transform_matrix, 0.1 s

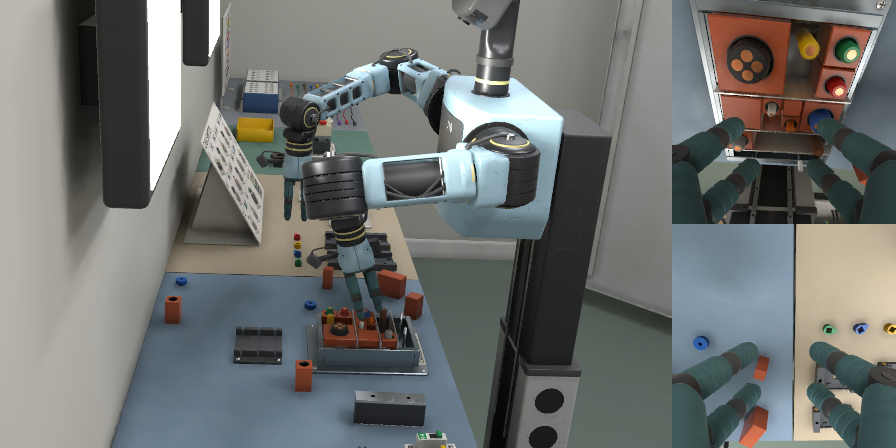R 379 -322 1051, 0 0 -100, 0 -100 0, 37, tips 19 -27 131, 19 27 131, -19 27 131, -19 -27 131. L 245 -2 986, -28 -2 -96, 8 -100 0, 54, tips 19 32 131, 19 -38 132, -19 -27 131, -19 26 131. Base. Camera 436 1490 1722, -8 -93 -36, -100 6 6
right matrix: 1.000 -0.004 -0.003 0.379 -0.004 -1.000 0.000 -0.322 -0.003 0.000 -1.000 1.051; gripper: 0.037; thumb: 0.019 -0.027 0.131; index: 0.019 0.027 0.131; middle: -0.019 0.027 0.131; ring: -0.019 -0.027 0.131
left matrix: 0.957 0.080 -0.278 0.245 0.077 -0.997 -0.022 -0.002 -0.279 0.000 -0.960 0.986; gripper: 0.054; thumb: 0.019 0.032 0.131; index: 0.019 -0.038 0.132; middle: -0.019 -0.027 0.131; ring: -0.019 0.026 0.131
base: 0.000 0.000 0.000

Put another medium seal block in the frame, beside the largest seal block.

right middle: -0.019 0.026 0.131; ring: -0.019 -0.027 0.130
left matrix: 0.880 0.375 -0.292 0.269 0.356 -0.927 -0.118 0.024 -0.315 -0.001 -0.949 0.993; gripper: 0.043; thumb: 0.019 0.030 0.131; index: 0.019 -0.031 0.131; middle: -0.019 -0.030 0.131; ring: -0.019 0.029 0.132
